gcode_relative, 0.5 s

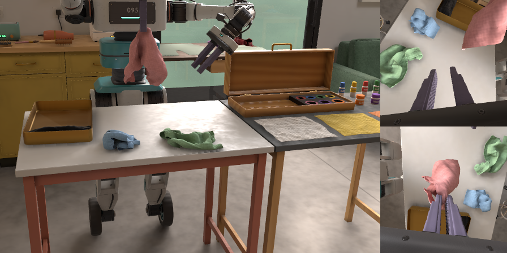R 415 -1 383, 0 1 -100, 100 -7 0, 9. L 503 198 244, -3 -66 -75, -88 -34 34, 28. Base. Camera 2111 -300 618, -90 27 -35, 27 96 3

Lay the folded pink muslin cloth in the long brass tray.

T1 G91 G1 X14.6 Y-22.4 Z6.5 A0.1 B0.1 C-9.5 S5.9
T2 G91 G1 X-3.1 Y-18.0 Z13.4 A-2.7 B13.8 C13.8 S28.4
